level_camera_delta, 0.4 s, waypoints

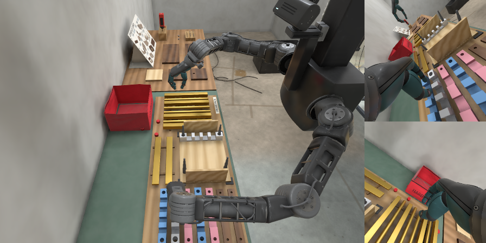R -30 679 942, -1 100 0, -100 -1 -3, 22, tips 15 28 124, 21 65 125, 4 65 126, -12 66 122. L -34 804 379, -16 99 1, 11 3 -99, 11, tips 15 -29 124, 15 -66 125, 6 -43 74, -10 -40 66. Base. Camera 1698, -1 70 71, 100 1 0

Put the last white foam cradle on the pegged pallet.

R500500500500500500499t500500501i500500500m500500500r500500500 L495534481497509501500t500499500i500501500m500500500r500500500 B500500500
